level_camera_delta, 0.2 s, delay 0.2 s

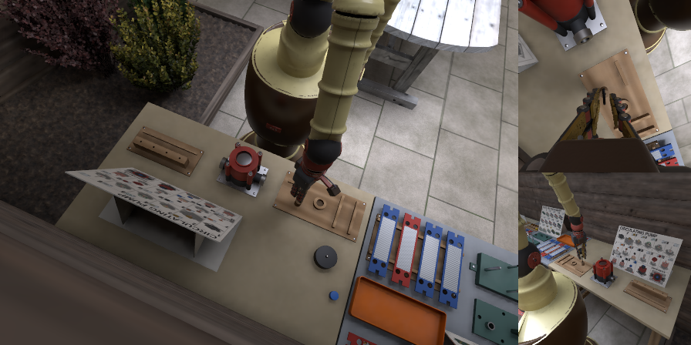R 207 858 333, 3 100 -2, 74 -1 68, 21. Base. Camera 1756, 8 91 42, 100 -8 0

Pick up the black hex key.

R500500499500500500479 B500500500
